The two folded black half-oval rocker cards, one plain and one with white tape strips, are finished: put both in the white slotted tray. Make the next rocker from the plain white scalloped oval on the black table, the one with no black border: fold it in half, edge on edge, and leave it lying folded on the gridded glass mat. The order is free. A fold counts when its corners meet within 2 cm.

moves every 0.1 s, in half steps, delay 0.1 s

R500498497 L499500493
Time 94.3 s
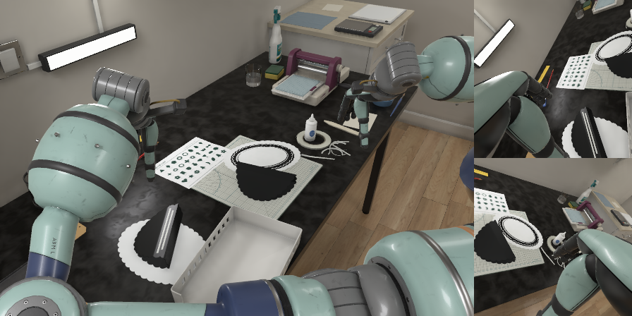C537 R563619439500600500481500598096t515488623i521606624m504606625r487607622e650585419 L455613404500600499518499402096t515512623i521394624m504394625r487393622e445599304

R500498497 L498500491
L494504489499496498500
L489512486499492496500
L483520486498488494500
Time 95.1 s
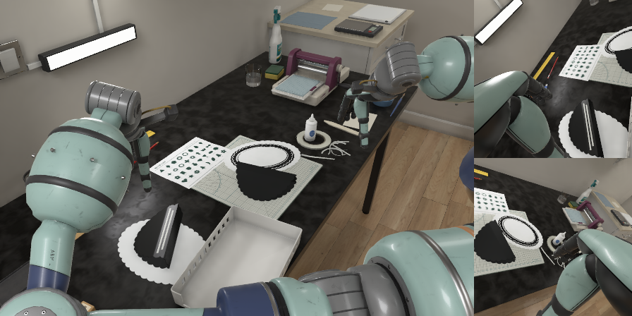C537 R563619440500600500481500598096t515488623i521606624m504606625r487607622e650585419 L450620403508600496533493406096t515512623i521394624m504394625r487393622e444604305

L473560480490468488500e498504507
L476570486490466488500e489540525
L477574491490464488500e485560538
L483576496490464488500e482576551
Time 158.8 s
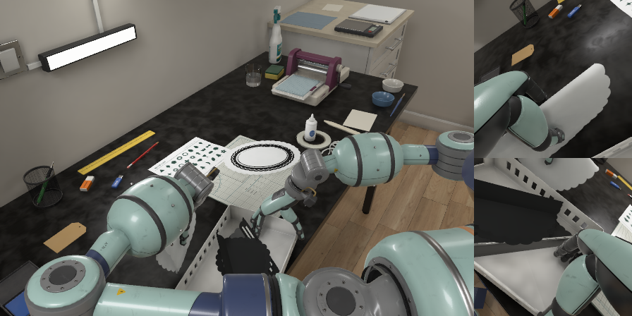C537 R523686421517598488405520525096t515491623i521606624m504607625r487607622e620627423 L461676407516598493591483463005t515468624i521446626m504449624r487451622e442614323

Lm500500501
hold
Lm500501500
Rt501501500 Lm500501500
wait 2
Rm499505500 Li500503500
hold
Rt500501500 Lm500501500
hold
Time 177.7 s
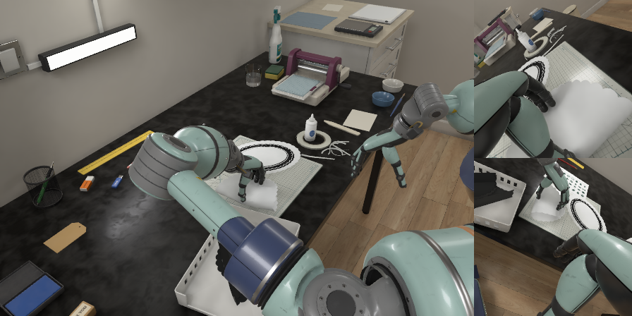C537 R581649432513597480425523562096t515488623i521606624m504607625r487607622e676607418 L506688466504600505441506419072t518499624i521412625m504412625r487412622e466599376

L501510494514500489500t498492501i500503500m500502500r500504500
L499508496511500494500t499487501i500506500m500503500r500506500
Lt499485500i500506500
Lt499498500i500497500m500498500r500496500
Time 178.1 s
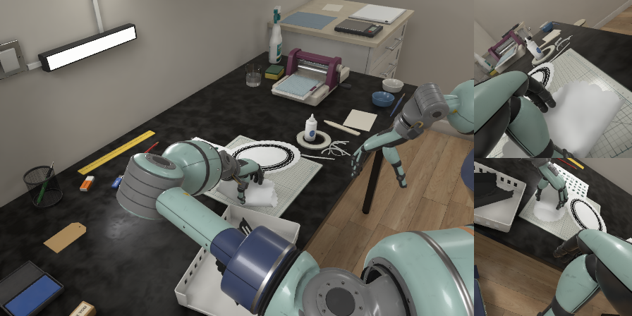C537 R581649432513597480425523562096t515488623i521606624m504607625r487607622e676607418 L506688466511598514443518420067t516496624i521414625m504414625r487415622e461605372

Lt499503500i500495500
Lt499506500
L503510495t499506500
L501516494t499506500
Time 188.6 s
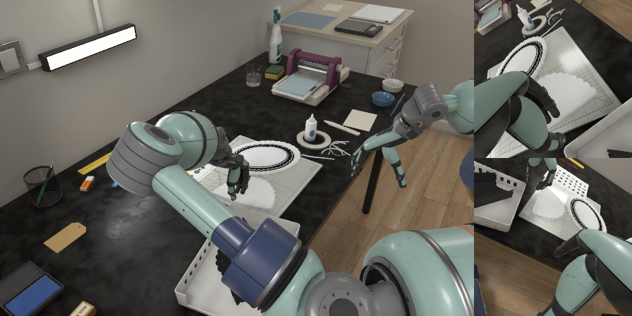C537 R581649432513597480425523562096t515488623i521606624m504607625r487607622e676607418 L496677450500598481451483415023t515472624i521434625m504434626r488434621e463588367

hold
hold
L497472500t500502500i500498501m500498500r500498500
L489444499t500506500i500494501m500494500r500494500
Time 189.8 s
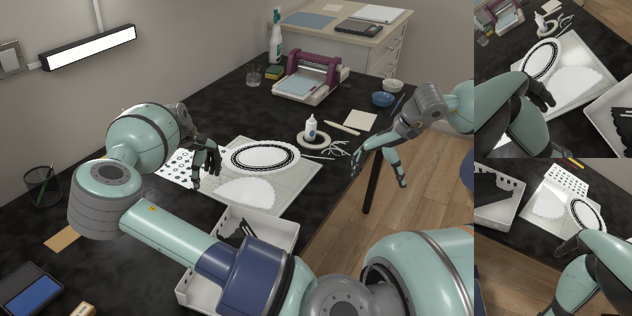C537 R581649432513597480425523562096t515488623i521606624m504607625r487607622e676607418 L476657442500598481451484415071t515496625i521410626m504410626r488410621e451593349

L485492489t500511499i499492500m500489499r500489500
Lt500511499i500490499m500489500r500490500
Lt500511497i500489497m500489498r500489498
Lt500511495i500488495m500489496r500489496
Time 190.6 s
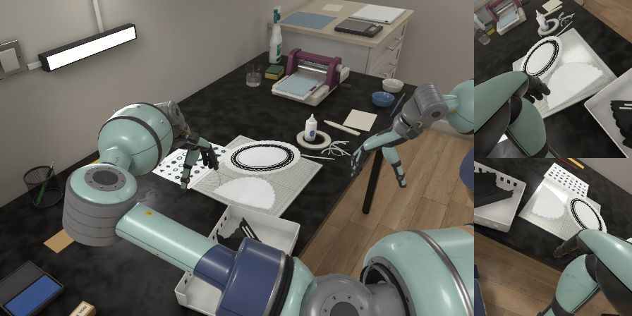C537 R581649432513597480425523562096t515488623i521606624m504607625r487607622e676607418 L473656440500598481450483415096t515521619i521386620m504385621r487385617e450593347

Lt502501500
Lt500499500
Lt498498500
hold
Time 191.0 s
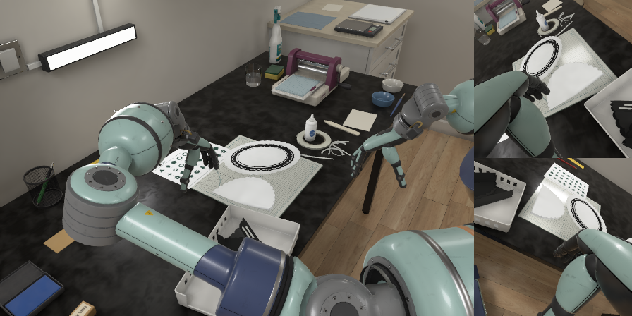C537 R581649432513597480425523562096t515488623i521606624m504607625r487607622e676607418 L473656440500598481450483415096t517522618i521386619m504385620r487384616e450593347

hold
hold
hold
hold
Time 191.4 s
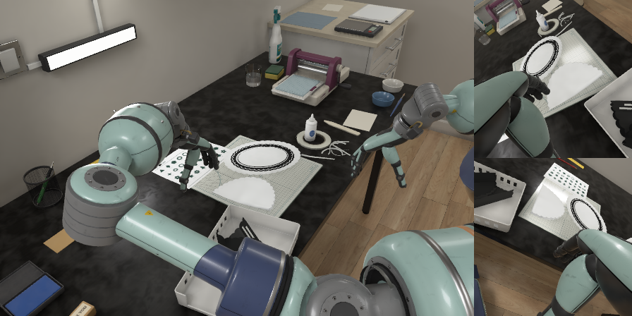C537 R581649432513597480425523562096t515488623i521606624m504607625r487607622e676607418 L473656440500598481450483415096t515521618i521386619m504385620r487384616e450593347

hold
hold
hold
hold
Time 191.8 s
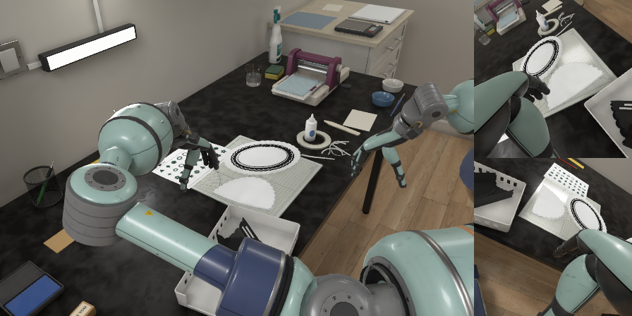C537 R581649432513597480425523562096t515488623i521606624m504607625r487607622e676607418 L473656440500598481450483415096t515521618i521386619m504385620r487384616e450593347

done
